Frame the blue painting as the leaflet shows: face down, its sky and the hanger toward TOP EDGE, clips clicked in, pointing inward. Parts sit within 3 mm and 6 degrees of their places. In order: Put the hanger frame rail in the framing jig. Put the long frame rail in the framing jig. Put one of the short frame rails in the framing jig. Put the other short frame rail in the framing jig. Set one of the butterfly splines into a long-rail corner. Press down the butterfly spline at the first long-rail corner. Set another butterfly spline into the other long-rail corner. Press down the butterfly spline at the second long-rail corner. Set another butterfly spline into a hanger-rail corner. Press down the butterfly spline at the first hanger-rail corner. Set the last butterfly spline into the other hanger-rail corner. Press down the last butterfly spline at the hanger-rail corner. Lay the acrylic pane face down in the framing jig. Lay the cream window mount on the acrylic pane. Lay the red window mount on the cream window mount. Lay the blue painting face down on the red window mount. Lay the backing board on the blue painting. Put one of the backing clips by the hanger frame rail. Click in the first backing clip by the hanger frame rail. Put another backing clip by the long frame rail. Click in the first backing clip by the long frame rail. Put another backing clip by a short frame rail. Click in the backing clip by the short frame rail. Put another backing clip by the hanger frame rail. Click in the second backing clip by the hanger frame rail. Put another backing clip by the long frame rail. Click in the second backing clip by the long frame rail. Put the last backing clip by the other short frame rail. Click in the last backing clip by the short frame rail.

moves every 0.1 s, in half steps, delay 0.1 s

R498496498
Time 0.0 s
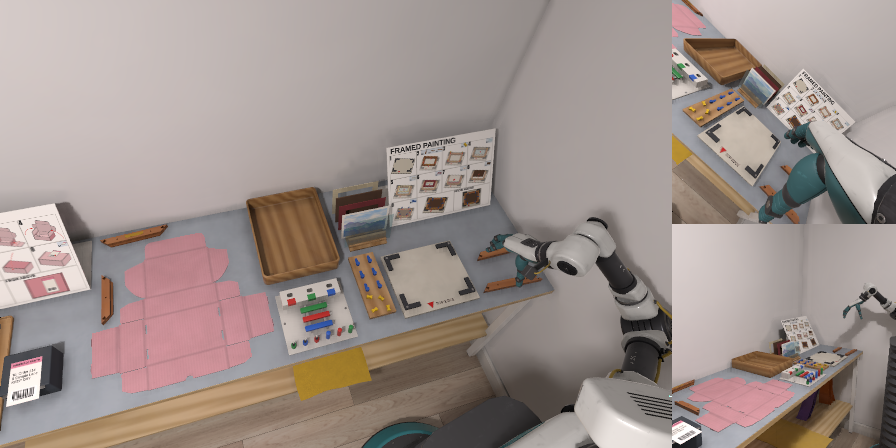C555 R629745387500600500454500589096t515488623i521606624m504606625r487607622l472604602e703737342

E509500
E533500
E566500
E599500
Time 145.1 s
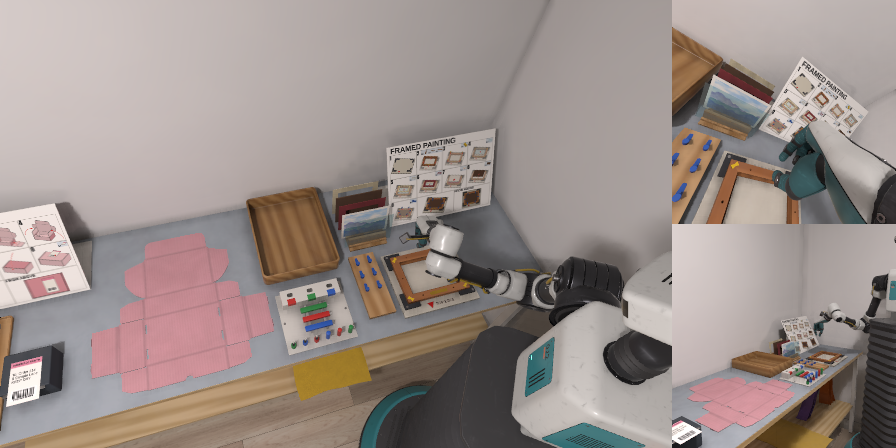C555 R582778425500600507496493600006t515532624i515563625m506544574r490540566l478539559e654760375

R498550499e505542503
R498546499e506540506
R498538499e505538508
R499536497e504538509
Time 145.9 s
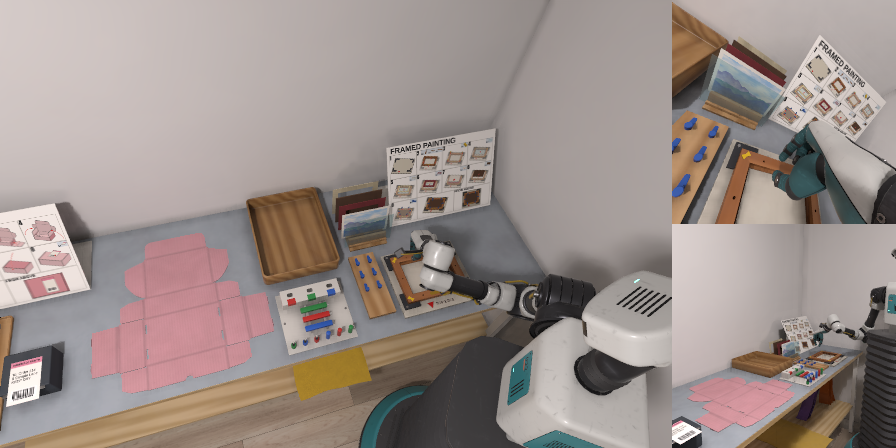C555 R581796425500600507496493600006t515532624i515563625m506544574r490540566l478539559e655778376

hold
R499500497
hold
R499500497
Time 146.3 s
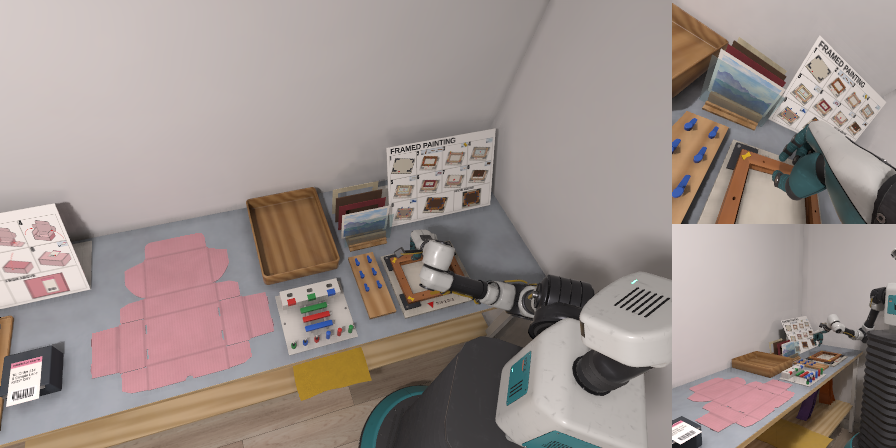C555 R581795425500600507496493600006t515532624i515563625m506544574r490540566l478539559e654779376

Rt500496501i500504501m500500502
Rt500485503i499516502m499499515
Rt500470502i501529501m498516538
Rt500463499i505534499m498547547
Rt500469496i506526497m499561534
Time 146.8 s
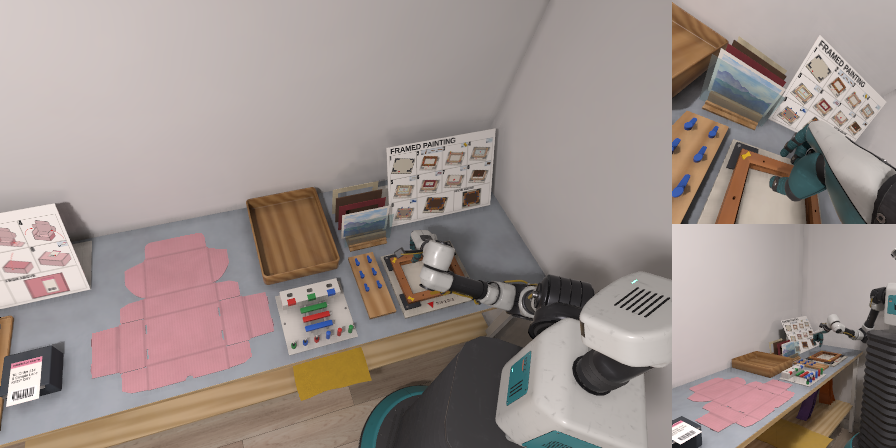C555 R581796425500600507496493600027t515518627i515577628m505544591r490540566l478539559e655779376

Ri506516497m501548514
Ri505507498m502524501
hold
hold
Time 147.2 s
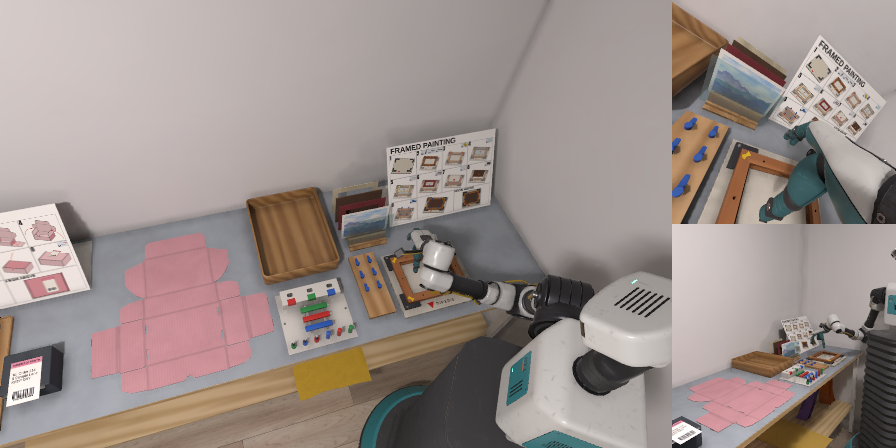C555 R581796425500600507496493600096t515489623i521604625m505602626r490540566l478539559e655779376

hold
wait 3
R475466510500494500500t500513502i500490501m500493500
R448438527502488501500t500518502i500484501m500488500
R422448541504482500500t500517501i500485501m501488500
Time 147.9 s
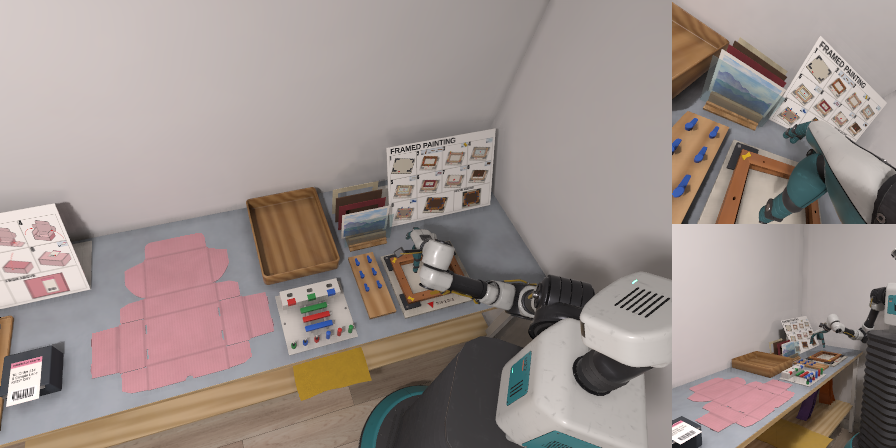C555 R580793426500600507494493600096t515489623i524603625m506605625r490540566l478539559e652778378

R405474549503476499500t500512500i500488500m501488500
R400484555503474499500t500513500i500488500m500488500
R405486561503478502500t500516500i500488500m500488500
R422490579503484502500t500514500i500488500m500488500
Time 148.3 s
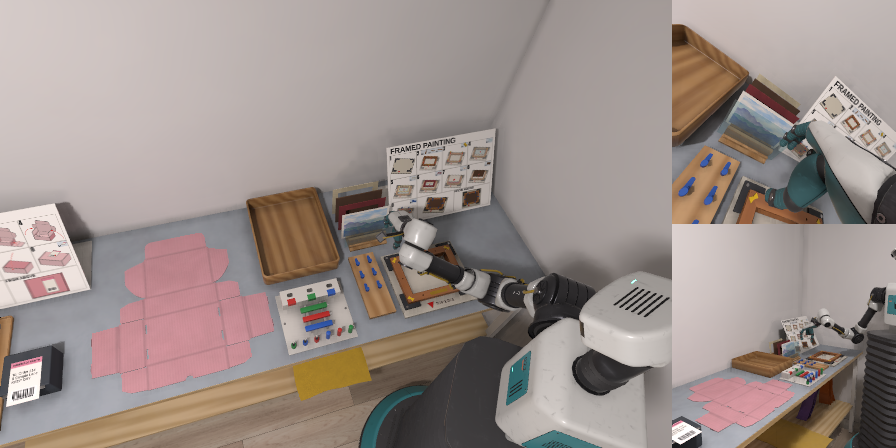C555 R561786436499600508478492597063t515509624i524585625m507589625r490540566l478539559e633778383

R445496588503492502500t500510500i500488500m500488500
R470510566t500509500i500488500m500488500
R490522531t500509500i500488500m500488500
R499518509t500505500i500494500m500488500
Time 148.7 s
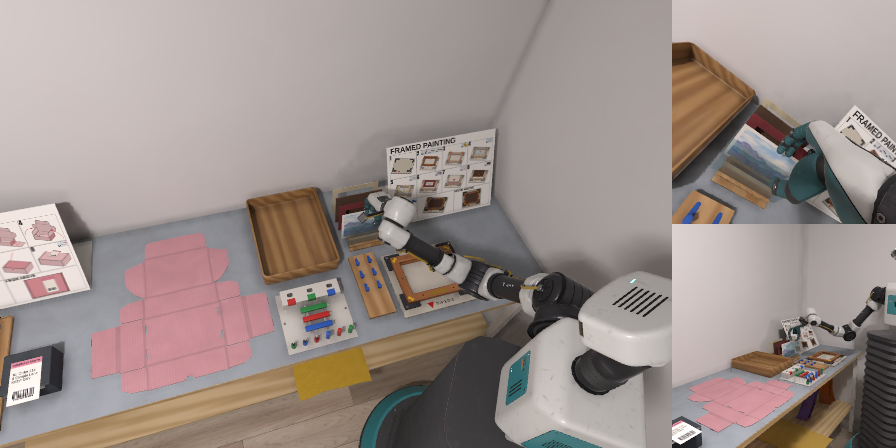C555 R548786453498600509471491595033t515524625i524569626m506574625r490540566l478539559e621772389

Rt500504500i500496500m500494500
Rt501500500m500499500
Rt501505499i499496499m500499499r500500499
Rt500501500i500499500m500499500r500499500
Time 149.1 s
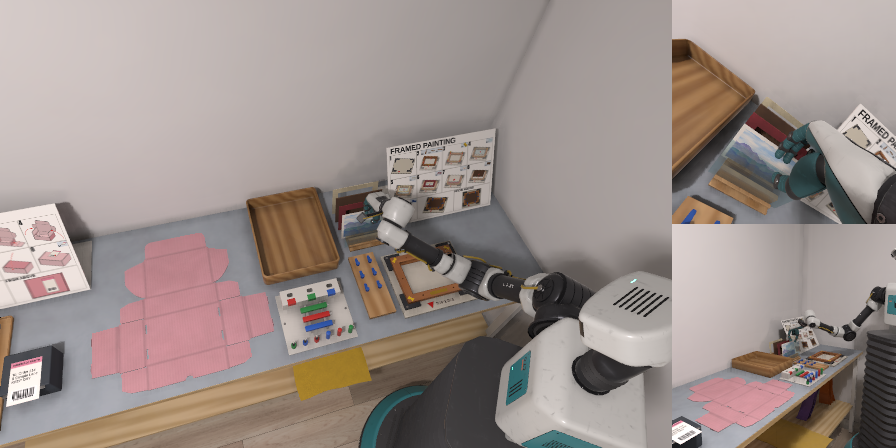C555 R547788454497599510471490595019t515530625i524562626m506564626r490540566l478539559e621773389

Rt500505499i500498499m500497499r500500499
Rt500507498i500497499m500495499r500500497l501500498
Rt500499500i500501500m500499500r500500501l500500501
Rt500497501r500500501
